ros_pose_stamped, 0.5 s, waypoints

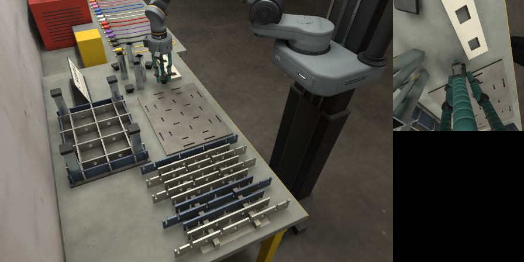R 472 -389 45, -1 0 -100, -96 -27 1, 40. Base. Camera 806 684 783, -30 -65 -70, -91 42 0
pose: {position: {x: 0.4723, y: -0.3893, z: 0.0455}, orientation: {x: 0.797, y: -0.604, z: -0.004, w: 0.000}}
gripper: {position: 0.0401}
base: {forward: 0.0000, left: 0.0000, turn_left: 0.000}

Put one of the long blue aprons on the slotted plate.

pose: {position: {x: 0.4743, y: -0.3956, z: 0.0326}, orientation: {x: 0.797, y: -0.603, z: -0.001, w: 0.001}}
gripper: {position: 0.0297}
base: {forward: 0.0000, left: -0.0001, turn_left: 0.000}
